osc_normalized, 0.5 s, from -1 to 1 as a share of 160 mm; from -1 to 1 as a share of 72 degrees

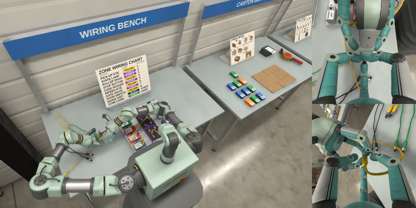R 429 204 180, 2 80 -61, 0 -61 -80, 34, tips 0 -25 146, 22 13 146, -22 12 147. L 432 228 150, 0 -64 -76, -86 -38 32, 13, tips 0 17 131, 12 -7 131, -11 -6 130. Base. Camera -242 334 1332, 49 -40 -77, -54 -84 9

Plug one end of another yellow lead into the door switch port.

[0.001, 0.003, -0.011, 0.000, 0.000, 0.000, 0.62, 0.000, 0.025, 0.000, -0.019, -0.011, 0.000, 0.022, -0.011, 0.001, 0.000, 0.000, 0.000, 0.000, 0.000, 0.000, 1.00, 0.000, 0.000, 0.000, 0.000, 0.000, 0.000, 0.000, 0.000, 0.000, 0.000, 0.000, 0.000]
